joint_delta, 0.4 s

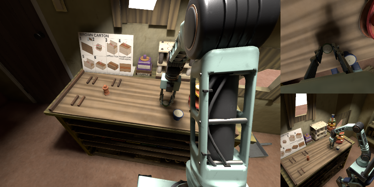R joints -20 27 -15 107 9 48 6, 494 59 57, 0 0 -100, -10 -99 0, 38. Torso joints 267. Base. Head 8 45. Camera 1 146 606, 70 10 -71, 14 -99 0

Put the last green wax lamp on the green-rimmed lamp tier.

R505404482532470560494489 E500500
